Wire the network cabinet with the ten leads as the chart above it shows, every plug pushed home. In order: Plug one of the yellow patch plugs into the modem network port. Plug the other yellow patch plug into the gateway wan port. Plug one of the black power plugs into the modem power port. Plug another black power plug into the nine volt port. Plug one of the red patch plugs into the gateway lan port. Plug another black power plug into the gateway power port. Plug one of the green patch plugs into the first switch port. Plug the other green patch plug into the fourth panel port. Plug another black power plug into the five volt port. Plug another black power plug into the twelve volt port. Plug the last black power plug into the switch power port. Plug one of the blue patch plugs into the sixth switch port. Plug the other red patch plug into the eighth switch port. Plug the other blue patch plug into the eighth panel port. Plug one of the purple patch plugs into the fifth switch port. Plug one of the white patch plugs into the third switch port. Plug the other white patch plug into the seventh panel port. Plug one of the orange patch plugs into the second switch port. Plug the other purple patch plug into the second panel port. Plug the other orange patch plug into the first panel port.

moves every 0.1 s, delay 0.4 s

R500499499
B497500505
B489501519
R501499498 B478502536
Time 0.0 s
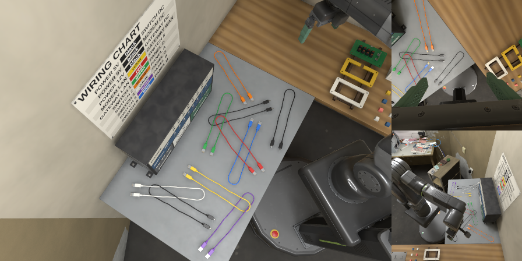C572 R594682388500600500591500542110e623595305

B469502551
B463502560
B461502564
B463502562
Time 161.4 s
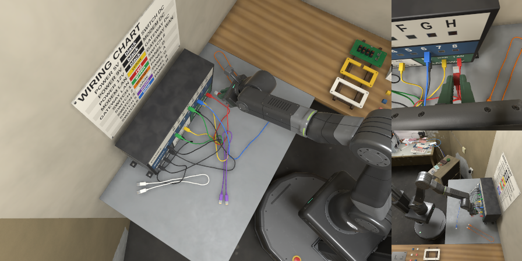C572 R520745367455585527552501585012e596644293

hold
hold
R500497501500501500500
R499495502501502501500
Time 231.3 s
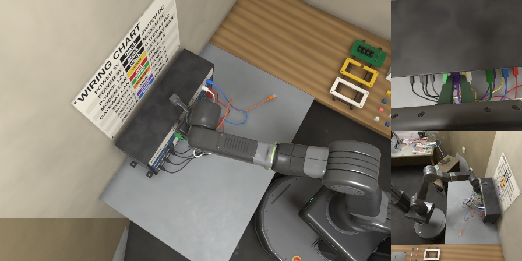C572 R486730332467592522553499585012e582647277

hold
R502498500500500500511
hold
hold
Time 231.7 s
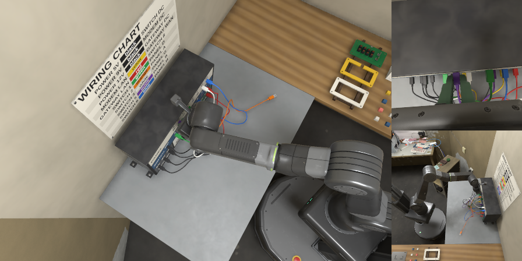C572 R486731332465591523553499585012e583646277

hold
R502499499
hold
R503495499
R507487498
R517482501500501500500
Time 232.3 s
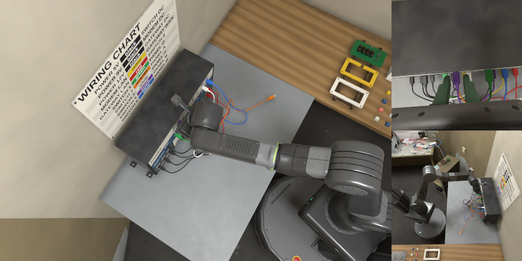C572 R486730332465591523553499585023e583646277

R531481507500503500500
R542487515500508500500
R548494521500516500500
R548501524500522500500
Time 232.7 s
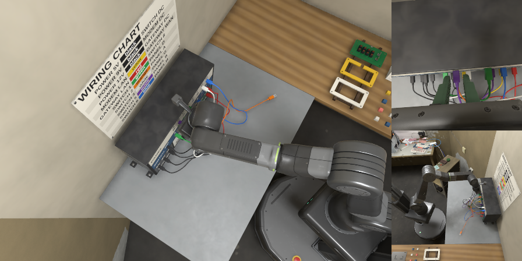C572 R488727331465591523553499585023e587644276

R545503524501525501500
R542504522501528501500
R540506520501529500500
R538508520501530500500
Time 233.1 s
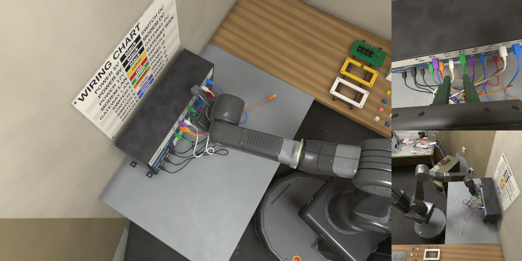C572 R506723338469591529567499574023e598637275

R537510519502530500500
R536511518502530500500
R534512517501531500500
R533514517501531500500
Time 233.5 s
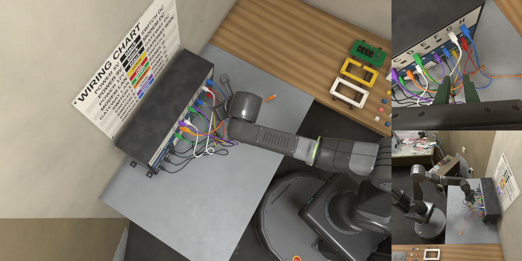C572 R523726347483590540591499541023e603636276

R533516517502531500500
R533518517502531500500
R533519516501531500500
R532521516501530499500
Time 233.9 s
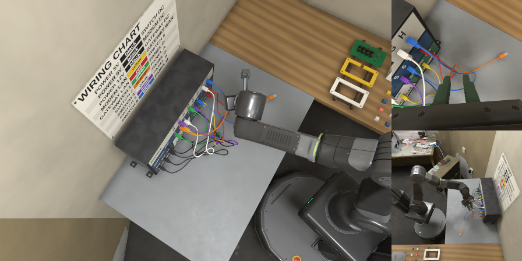C572 R538731355502589545600499497023e601637280

R533523517501529499500
R534525517501528499500
R535527517501527499500
R535528518501524499500
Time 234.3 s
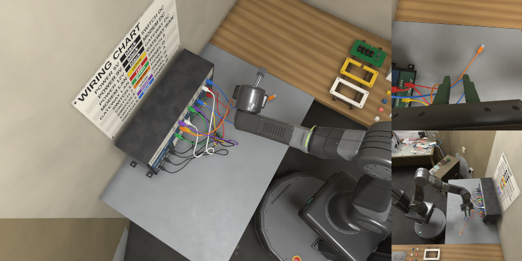C572 R552739362522589541588500453023e597641287

R535528518501520499500
R532528516501514500500
R526529512501507500500
R517528508
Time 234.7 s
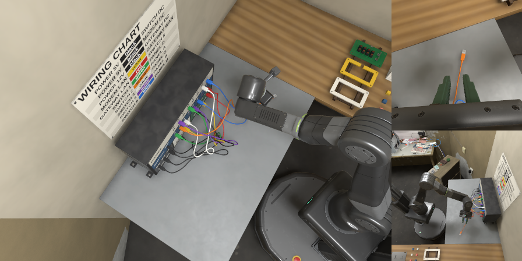C572 R567751370538588529561499421023e593647298

R508523503500500500500
R503515501
R501506500
hold
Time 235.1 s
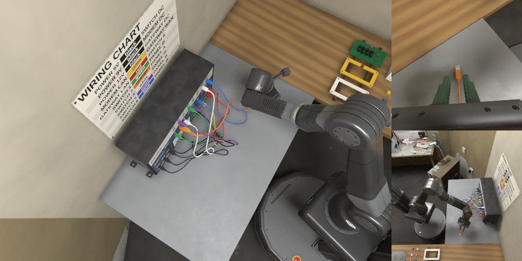C572 R579763376544587523547500412023e592653307

hold
hold
hold
R500499499
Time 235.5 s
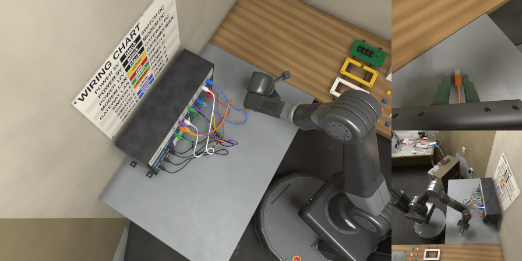C572 R580769377544587523547500412023e591654308

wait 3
R501508499500501499500
R501515498501501499500
R501518499501501499500
R501515499
R501510499
hold
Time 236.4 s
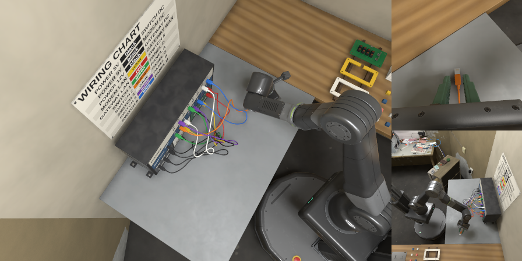C572 R580771377544587522546499411023e590656310

hold
R501499499500500500477
hold
hold
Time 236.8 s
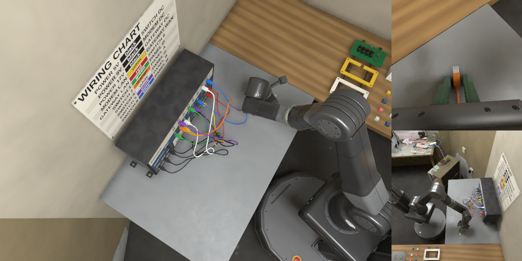C572 R580777377545586523546500411023e588659311

R500499500
hold
hold
hold
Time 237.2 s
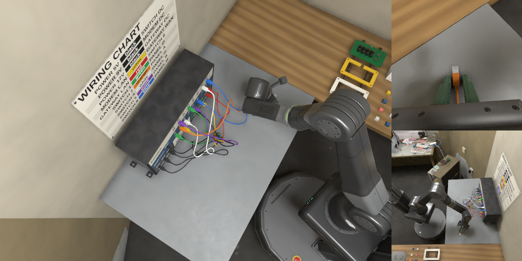C572 R581777376545586523546500411012e588659311

hold
R500490498
R499479496501499500500
R496465491501497500500
R493456487500495500500
R487451482500494500500
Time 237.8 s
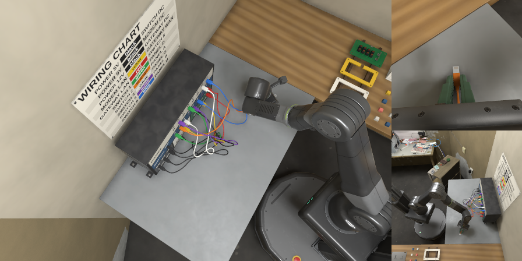C572 R580776376545586523546500411012e588658311

R483452477500493500500
R480457474500486500500
R479464473499477499500
R479471475499472499500
